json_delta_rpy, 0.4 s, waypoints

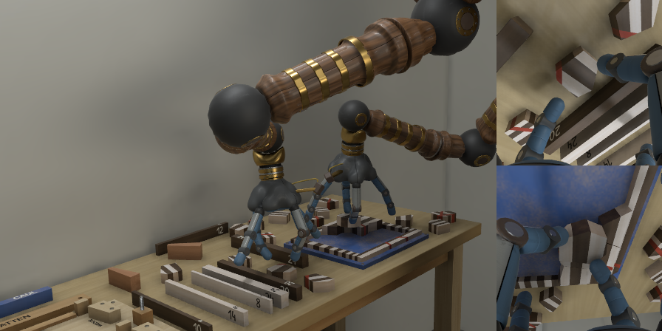R 510 58 82, 15 -10 -98, 81 -55 18, 43, tips 0 -30 178, 115 0 177, 0 32 179, -116 0 177. L 436 374 62, -17 3 -98, -97 -18 17, 63, tips 0 41 179, 146 0 157, 0 -41 179, -144 0 160. Base. Camera -682 1307 590, 78 -59 -21, -61 -79 -4

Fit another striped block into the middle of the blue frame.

{"right": {"position": {"x": 0.0, "y": 0.0, "z": -12.0}, "rotation": {"roll": -2.1, "pitch": -0.2, "yaw": -0.9}, "grip": 0.14, "thumb": {"thumb_x": 0.0, "thumb_y": 12.9, "thumb_z": -6.3}, "index": {"index_x": -0.3, "index_y": 0.0, "index_z": 0.1}, "middle": {"middle_x": -1.6, "middle_y": -23.8, "middle_z": -12.0}, "ring": {"ring_x": -0.6, "ring_y": 0.0, "ring_z": -0.7}}, "left": {"position": {"x": 0.4, "y": -0.1, "z": 0.1}, "rotation": {"roll": -0.1, "pitch": -0.5, "yaw": 0.0}, "thumb": {"thumb_x": 0.0, "thumb_y": -0.1, "thumb_z": 0.0}, "index": {"index_x": -0.1, "index_y": 0.0, "index_z": 0.1}, "middle": {"middle_x": 0.0, "middle_y": -0.8, "middle_z": 0.0}, "ring": {"ring_x": -3.6, "ring_y": 0.0, "ring_z": -3.5}}, "base": {"forward": 0.0, "left": 0.2, "turn_left": 0.0}}
